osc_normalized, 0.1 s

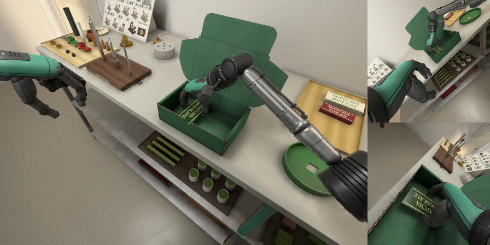R 570 -35 885, -1 1 -100, 61 80 0, 54, tips 15 11 124, 24 79 125, 6 79 125, -10 42 56, -22 42 51. L 414 252 1046, 6 -6 -100, -64 76 -9, 40, tips 15 -20 124, 23 -74 125, 6 -74 125, -10 -40 66, -21 -39 59. Base. Head 0 41. Camera 133 0 1304, 67 0 -74, 0 -100 0

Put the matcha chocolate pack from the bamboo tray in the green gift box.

[0.003, 0.002, -0.025, 0.000, 0.000, 0.000, 0.19, 0.000, 0.000, 0.000, 0.000, 0.000, 0.000, 0.000, 0.000, 0.000, 0.000, 0.000, 0.000, 0.000, 0.000, 0.000, 0.000, 0.000, 0.000, 0.000, 0.000, 0.000, 0.17, 0.000, 0.000, 0.000, 0.000, 0.000, 0.000, 0.000, 0.000, 0.000, 0.000, 0.000, 0.000, 0.000, 0.000, 0.000, 0.000, 0.000, 0.000, 0.000, 0.000]
